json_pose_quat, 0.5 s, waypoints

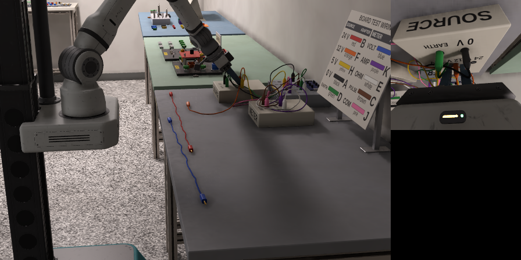R 633 302 71, 65 -3 -76, 4 100 0, 20. Base. Camera 218 -1826 590, 11 94 -32, 99 -12 -1
{"arm": {"position": [0.633, 0.302, 0.071], "rotation": [0.344, 0.021, 0.939, -0.009], "gripper": 0.020}, "base": [0.000, 0.000, 0.000]}

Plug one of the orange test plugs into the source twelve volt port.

{"arm": {"position": [0.625, 0.301, 0.108], "rotation": [0.329, 0.048, 0.943, 0.005]}}
